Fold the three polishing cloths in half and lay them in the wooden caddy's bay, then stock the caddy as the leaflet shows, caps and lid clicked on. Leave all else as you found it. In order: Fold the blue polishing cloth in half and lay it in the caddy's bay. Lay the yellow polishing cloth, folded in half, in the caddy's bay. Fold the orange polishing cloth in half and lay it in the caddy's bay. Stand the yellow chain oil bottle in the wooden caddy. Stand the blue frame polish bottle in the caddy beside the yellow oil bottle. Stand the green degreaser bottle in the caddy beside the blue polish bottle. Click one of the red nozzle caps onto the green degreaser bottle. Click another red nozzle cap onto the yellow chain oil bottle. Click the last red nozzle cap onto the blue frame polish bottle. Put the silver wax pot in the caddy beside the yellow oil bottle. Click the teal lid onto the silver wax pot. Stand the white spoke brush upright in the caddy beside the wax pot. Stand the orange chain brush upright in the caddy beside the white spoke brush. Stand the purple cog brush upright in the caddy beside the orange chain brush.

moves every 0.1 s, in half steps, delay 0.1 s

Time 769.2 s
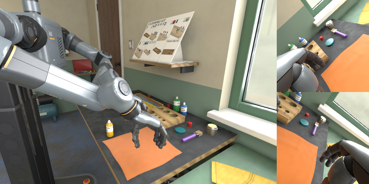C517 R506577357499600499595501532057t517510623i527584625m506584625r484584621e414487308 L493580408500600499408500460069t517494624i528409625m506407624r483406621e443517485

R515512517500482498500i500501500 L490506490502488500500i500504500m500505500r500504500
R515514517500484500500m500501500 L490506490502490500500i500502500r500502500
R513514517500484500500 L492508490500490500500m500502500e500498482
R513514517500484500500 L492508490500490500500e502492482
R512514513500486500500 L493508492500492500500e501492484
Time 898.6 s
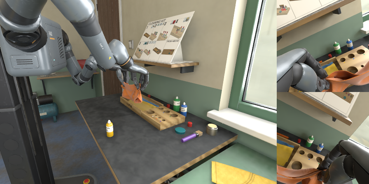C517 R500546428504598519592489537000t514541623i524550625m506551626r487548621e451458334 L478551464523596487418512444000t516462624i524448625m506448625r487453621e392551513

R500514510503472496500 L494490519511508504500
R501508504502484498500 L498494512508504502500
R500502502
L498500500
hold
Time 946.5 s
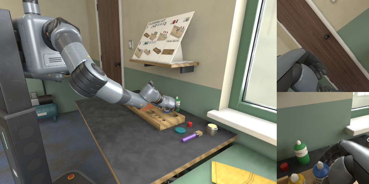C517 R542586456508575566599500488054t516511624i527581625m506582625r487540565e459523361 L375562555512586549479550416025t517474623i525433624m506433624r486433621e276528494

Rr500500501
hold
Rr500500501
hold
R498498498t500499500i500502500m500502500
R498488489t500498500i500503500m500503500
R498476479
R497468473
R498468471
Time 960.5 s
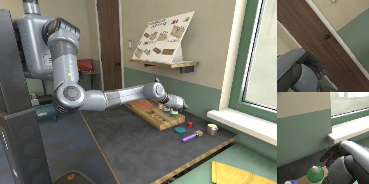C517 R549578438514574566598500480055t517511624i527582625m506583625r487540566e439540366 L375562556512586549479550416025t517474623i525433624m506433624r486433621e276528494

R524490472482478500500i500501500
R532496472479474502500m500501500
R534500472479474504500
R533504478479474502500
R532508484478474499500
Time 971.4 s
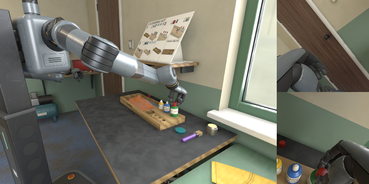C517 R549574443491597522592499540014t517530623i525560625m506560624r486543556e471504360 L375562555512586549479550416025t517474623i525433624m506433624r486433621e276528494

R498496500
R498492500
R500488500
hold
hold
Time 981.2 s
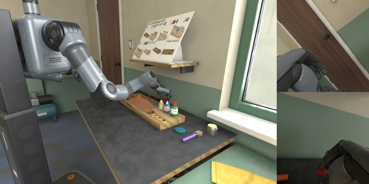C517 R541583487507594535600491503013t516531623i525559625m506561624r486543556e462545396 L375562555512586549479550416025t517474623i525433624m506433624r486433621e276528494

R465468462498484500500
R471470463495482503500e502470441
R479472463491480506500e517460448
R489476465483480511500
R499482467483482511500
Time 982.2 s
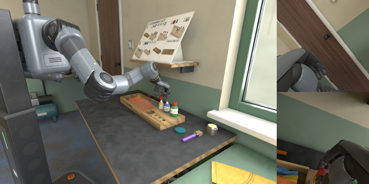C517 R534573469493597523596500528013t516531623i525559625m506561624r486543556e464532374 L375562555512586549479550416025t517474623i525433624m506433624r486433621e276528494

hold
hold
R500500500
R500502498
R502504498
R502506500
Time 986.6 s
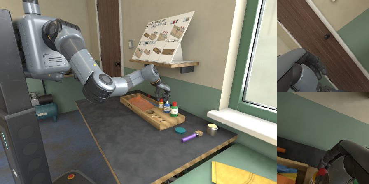C517 R534576468493597523596500528012t517531623i525559625m506560624r486543556e463533374 L375562556512586549479550416025t517474623i525433624m506433624r486433621e276528494

Rt503531487m500485493
hold
hold
hold
R500502500
R500506500
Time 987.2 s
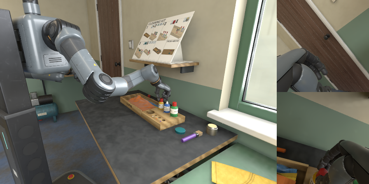C517 R534576468493597523596500528012t516531623i525559625m506561624r486543556e463533374 L375562556512586549479550416025t517474623i525433624m506433624r486433621e276528494

R500508500
R500506500
hold
hold
Rt504524492i499488496m500488495
Rt501508498i500496499m500496499
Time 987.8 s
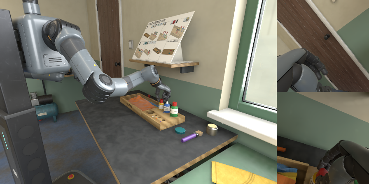C517 R534578468493597523596500528012t516531623i525559625m506561624r486543556e463533374 L375562555512586549479550416025t517474623i525433624m506433624r486433621e276528494

Rt500499500i500501500m500501500
Rt500499500i500501500
Rt500499500i500502500m500502500
R500502500t500499500i500502500m500502500
Rt500496500i501507500m500506500r500499502
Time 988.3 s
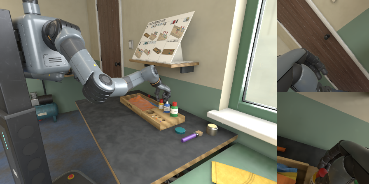C517 R534578468493597523596500528018t516528624i525561625m506563625r486543556e463533374 L375562555512586549479550416025t517474623i525433624m506433624r486433621e276528494

Rt501490500i501512500m500511500r500499505
Rt501492500m500509500r500497506
Rr500498506
Rt500499500r500499505
Rr500500504
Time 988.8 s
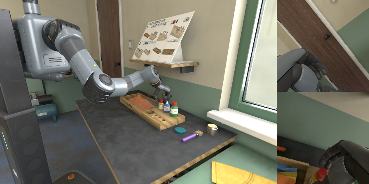C517 R534578468493597523596500528038t516519624i526573625m506574625r487540563e463533374 L375562555512586549479550416025t517474623i525433624m506433624r486433621e276528494

hold
hold
R498490500503500496500
R495480503504500493500
R491478512506502493500e495502497
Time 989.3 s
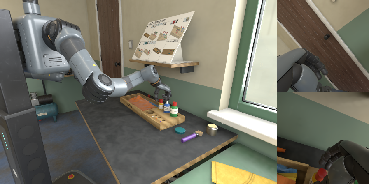C517 R534576468495597524596498528038t516519624i526574625m506574625r487540566e463533374 L375562556512586549479550416025t517474623i525433624m506433624r486433621e276528494

R485484521508504493500
R477494534510506492500
R470498545510508492500
R467500550512510492500
R467500552512510492500
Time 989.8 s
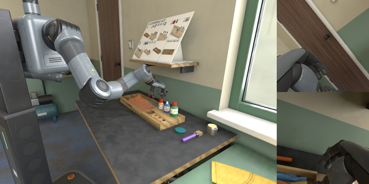C517 R529573477503595532597489522038t516519624i526574625m506574625r487540566e459538377 L375562555512586549479550416025t517474623i525433624m506433624r486433621e276528494

R465500552512510492500
R468500546512510492500e475530532
R480502528507506495500
hold
hold
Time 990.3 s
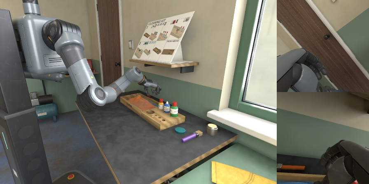C517 R522574489512591540597482513038t516519624i526574625m506574625r487540567e452546385 L375562556512586549479550416025t517474623i525433624m506433624r486433621e276528494

hold
hold
hold
R500498500 L500504500
Re504510499 L500512500e500512500
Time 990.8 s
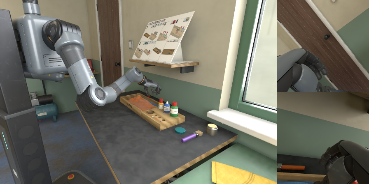C517 R522574488512591540597482513038t516519624i526574625m506574625r487540567e452546385 L375562556512586549479550416025t517474623i525433624m506433624r486433621e276528494

Re506520499 L500520500e500522500
Re508526500 L500526500e500530500
Re512528500 L500532500e500532500
R500498500e512530500 L500536500e500536500
Re512532500 L500536500e500538500
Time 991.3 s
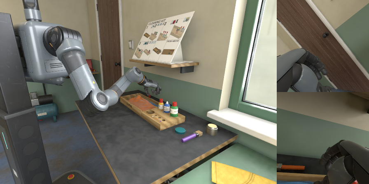C517 R522574488512591540597482513038t516519624i526574625m506574625r487540567e454552385 L375569555512586549479550416025t517474623i525433624m506433624r486433621e276534494

Re514532503 L500534500e500536500
R500500500e512528502 L500532500e500534500
Re510524502 L500530500e500528500
R500500500e508518502 L500522500e500522500
Re506512501 L500514500e500514500
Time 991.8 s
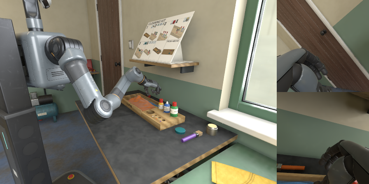C517 R522574488512591540597482513038t516519624i526574625m506574625r487540567e457560385 L375578556512586549479550416025t517474623i525433624m506433624r486433621e276544494

L500506500
hold
hold
hold
R493506535502510498500t501503500i500498500m500499500
R483510570504518499500t501508499i500496499m500497499r500500499
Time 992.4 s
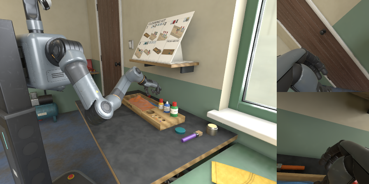C517 R522574489512591540598481512038t516519624i526574625m506574625r487540567e458561386 L375579555512586549479550416025t517474623i525433624m506433624r486433621e276545494

R479512583506520501500t500502500i500499500m500498500r500500501
R477512583506520501500t500499500
R477510583506520501500r500500501
R479510581506520499500e498508587
R479512581506520499500e497502585
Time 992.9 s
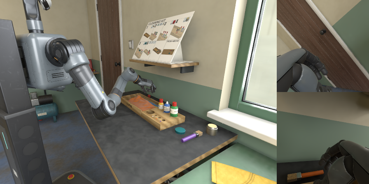C517 R517577512520589542598482492034t517522624i526572625m506572625r487540567e457567409 L375579556512586549479550416025t517474623i525433624m506433624r486433621e276545494

R481512580506520501500e492498586
R488514575503520505500e492490588
R496518569501522506500e492484588
R506520560498522508500e494476587
R511524557496522509500e499468584
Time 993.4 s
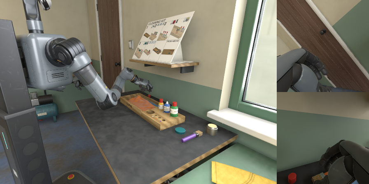C517 R514581532525588539595485472034t517521624i526572625m506572625r487540567e456566433 L375579556512586549479550416025t517474623i525433624m506433624r486433621e276546494

R511524555496522511500e512456580
R511524553496522511500e519446575
R515522548493518513500e518442571
R514520540491512514500
R513520533489508514500
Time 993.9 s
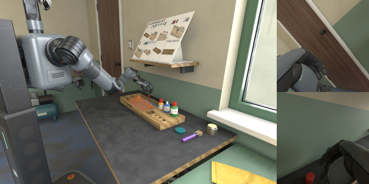C517 R518588546522593529589494454034t517521624i526572625m506572625r487540567e459553455 L375579556512586549479550416025t517474623i525433624m506433624r486433621e276545494

R513518527489506514500
R507510516492502509500
R501502504497500504500
hold
hold
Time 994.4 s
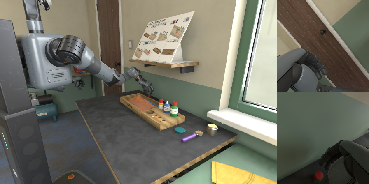C517 R520591551515596523587498452034t517521624i526572625m506572625r487540567e457542468 L375579556512586549479550416025t517474623i525433624m506433624r486433621e276546494

hold
hold
R502504500
R504508499500500502500
R504510499497500504500
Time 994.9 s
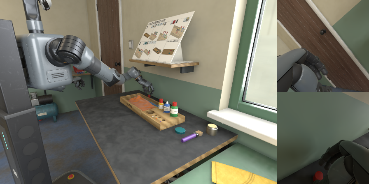C517 R520591551515596523587498452034t517521624i526572625m506572625r487540567e457542468 L375579556512586549479550416025t517474623i525433624m506433624r486433621e276546494

R504510499
R502508500500498502500
R502510500499498504500
R504510499
R502508500
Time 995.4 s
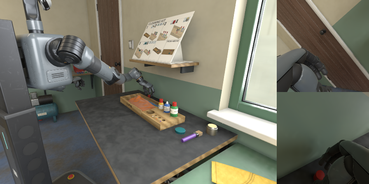C517 R521594550512597521588500452034t517521624i526572625m506572625r487540567e457540469 L375579556512586549479550416025t517474623i525433624m506433624r486433621e276546494

R500510500
R498510500
R498510500
R500510500
R500506500
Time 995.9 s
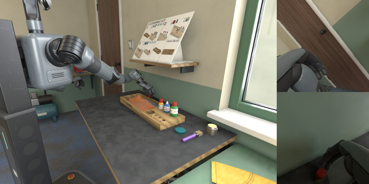C517 R521597550512597521588500452034t517521624i526572625m506572625r487540567e456540470 L375579556512586549479550416025t517474623i525433624m506433624r486433621e276546494

hold
hold
R502500498
hold
Rt500505500i499494500m500495500
hold
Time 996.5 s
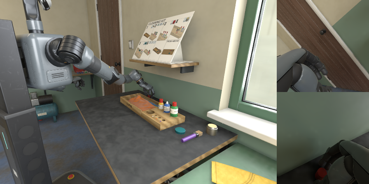C517 R521598550512597521588500452034t517521624i526572625m506572625r487540567e456539470 L375579556512586549479550416025t517474623i525433624m506433624r486433621e276546494

Rt500505500i499494500m500495500
Rt500505500i499494500m500495500
Ri499494500m500495500
Rt500504500i499493500m500495500
Rt500499500i500498499m500495500
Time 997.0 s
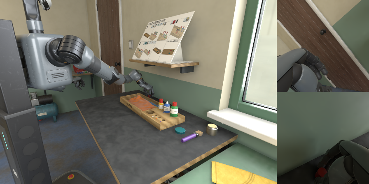C517 R521597550512597521588500452019t517528624i525563625m506564625r487540567e456539470 L375579556512586549479550416025t517474623i525433624m506433624r486433621e276546494

Rm500495500
Rt501508498i499494498m500498499r500500499
Rt502521494i499489497m500494496r500500497
Rt502527491i499486496m500491495
Rt502525492r500500497
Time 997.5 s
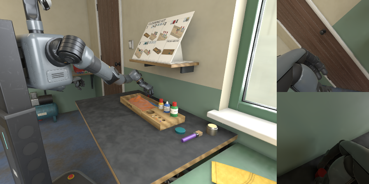C517 R521597550512597521588500452015t517529624i525560625m506560624r487540566e456539470 L375579556512586549479550416025t517474623i525433624m506433624r486433621e276546494

Rt503523492r500500497
Rr500500497
Rr500500497
hold
Rt504523492i499486495r500500497
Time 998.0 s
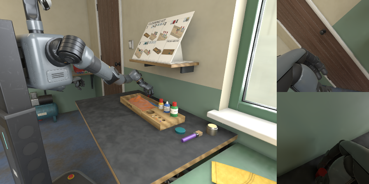C517 R521597550512597521588500452014t516530623i525560625m506561624r487540561e456539470 L375579556512586549479550416025t517474623i525433624m506433624r486433621e276546494

R498494500
R498480498
R495470493500500498500r500501499
R491468484505498495500
R489466473508494489500t504524492i499485495m500489495r500501499
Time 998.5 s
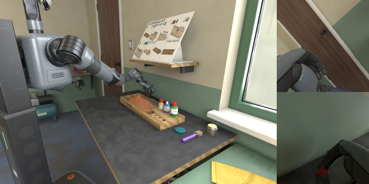C517 R520593549513597522588499453014t516530623i525560625m506560624r487541558e457542468 L375579556512586549479550416025t517474623i525433624m506433624r486433621e276546494

R486464458512492484500t505527490i499483494m500488494r500501499
R484466448514490482500t505530488i499482493m500486493r500501499
R486468438512484484500t505532487i498481493r500501499e516554403
R492472431507478487500
R496476423504476489500i498481492
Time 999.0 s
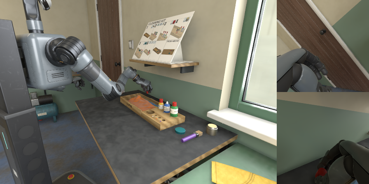C517 R517583537523591534592491463014t516530623i525560625m506560624r486542557e461558446 L375579556512586549479550416025t517474623i525433624m506433624r486433621e276545494

R498478420504474491500
R498478420502474490500
R500478420502476490500e511508390
R506480422500476492500e512496394
R516484422497478495500e511488400
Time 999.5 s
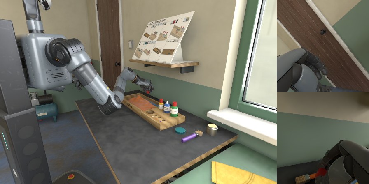C517 R516577515522588542597482485014t516530623i525560625m506560624r486542556e463564416 L375579556512586549479550416025t517474623i525433624m506433624r486433621e276545494

R523486421496480499500
R526486424494480501500
R526484424494480499500
R526484424494482499500
R526486424494482499500e499460418
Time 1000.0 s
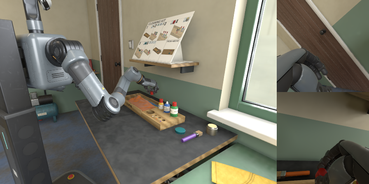C517 R522573493516590541598480506014t516530623i525560625m506560624r486542556e464559390 L375579556512586549479550416025t517474623i525433624m506433624r486433621e276545494

R528488426494482501500e500454422
R528490432491484502500
R531492439489486504500
R532494445489488506500
R533498450488490508500
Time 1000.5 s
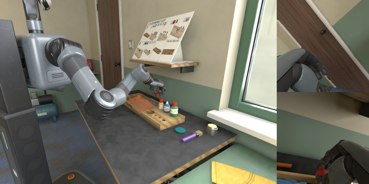C517 R529570475507593536596484522014t516530623i525560625m506560624r486542556e464547371 L375579556512586549479550416025t517474623i525433624m506433624r486433621e276546494

R533500450486490507500
R530500453488492508500
R527500461491494506500
R523502468491496506500e510472490
R520502473492498507500e512474492
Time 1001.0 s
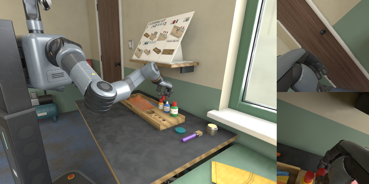C517 R537570462498596527595493531014t516530623i525560625m506560624r486542556e466538365 L375579556512586549479550416025t517474623i525433624m506433624r486433621e276546494

R519502475492500507500
R519504477493500505500
R514502482495500503500
R506500491
hold
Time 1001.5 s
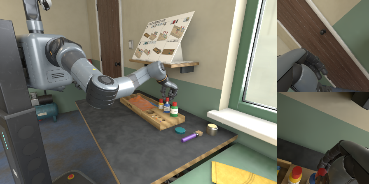C517 R541571456493597521595500532014t516530623i525560625m506560624r486542556e468533363 L375579556512586549479550416025t517474623i525433624m506433624r486433621e276546494

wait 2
R500502502
R498504502
R498506500
R500506500t506532487
R500506500
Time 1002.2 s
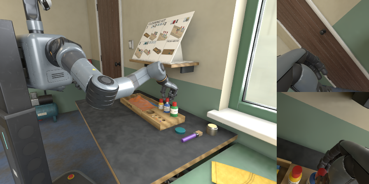C517 R541572456493598521595499532014t516530623i525560625m506560624r486542556e468533363 L375579556512586549479550416025t517474623i525433624m506433624r486433621e276546494

R500506500
R500508500
R500506500
R500506500
R500506500
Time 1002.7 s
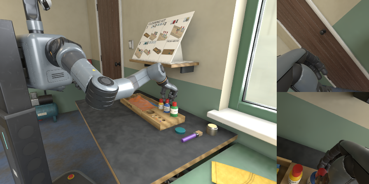C517 R541573456493598521595499532014t517530624i525560625m506560624r486542556e468534364 L375579556512586549479550416025t517474623i525433624m506433624r486433621e276546494

R500504500
R500502500
R498502500
R498504500
R500504500500498502500
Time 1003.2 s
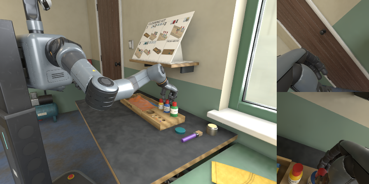C517 R541575456493598521595499532014t517530624i525560625m506560624r486542556e468535364 L375579556512586549479550416025t517474623i525433624m506433624r486433621e276546494

hold
R500504500500500500500
hold
R498506500
hold
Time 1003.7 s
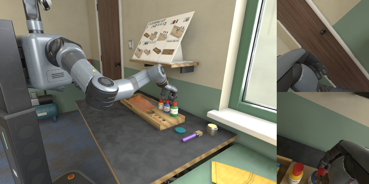C517 R541575456493597521595500533014t517530624i525560625m506560624r486542556e468535364 L375579556512586549479550416025t517474623i525433624m506433624r486433621e276546494

R500508498
R500510498
hold
R498512498
hold
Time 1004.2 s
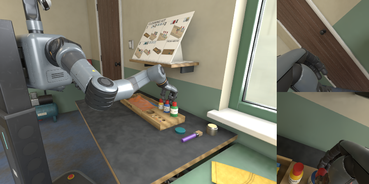C517 R541575456493597521595499533013t517530624i525560625m506560624r486542556e468535364 L375579556512586549479550416025t517474623i525433624m506433624r486433621e276546494

R500514498
R500514500
R498514498
R498516498
R498518498
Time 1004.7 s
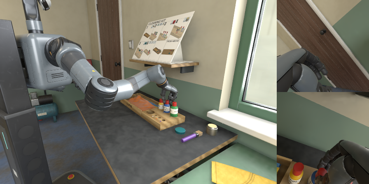C517 R541576456494597522595499533013t517530624i525560625m506560624r486542556e468535364 L375579555512586549479550416025t517474623i525433624m506433624r486433621e276546494

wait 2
R498512498
R498508498
R500504498
R498498498
R498494498
